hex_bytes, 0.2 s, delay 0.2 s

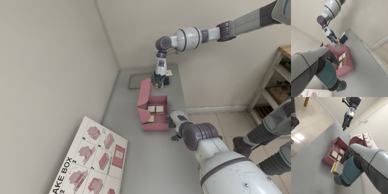R -4 608 744, -24 97 5, -16 1 -99, 26, tips 21 26 153, 22 90 154, 9 54 86. L 28 606 370, -37 92 15, 11 20 -97, 42, tips 22 -15 153, 22 -99 155, 8 -55 93. Base. Camera 1549, -12 69 71, 99 17 0

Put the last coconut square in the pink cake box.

80FA6781E7FA8017F9E768008008008008008008008008007F383180783182D802B7B8007E78008008258008008017F2800800800
